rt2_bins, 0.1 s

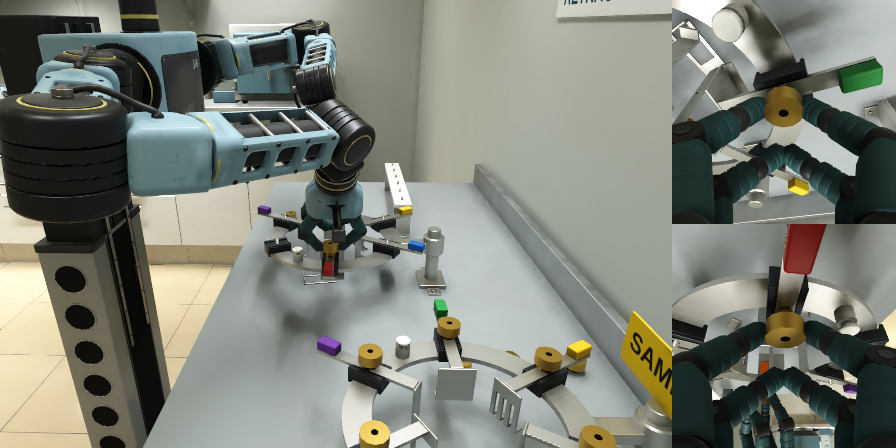R 379 -165 139, -8 52 -85, -99 -12 2, 20, tips 18 -17 130, 19 19 131, -19 5 127, -19 -6 127. L 397 35 136, 23 -9 -97, 34 94 -1, 18, tips 18 17 130, 19 -18 130, -19 -5 126, -19 5 126. Base. Camera 408 -861 452, -3 92 -39, 100 3 0

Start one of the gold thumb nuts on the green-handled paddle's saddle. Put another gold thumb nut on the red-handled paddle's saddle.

0 128 128 128 126 128 128 196 128 126 128 128 130 128 128 130 128 128 126 128 128 128 128 128 128 128 247 128 128 128 128 128 128 128 128 128 128 128 128 128 128 128
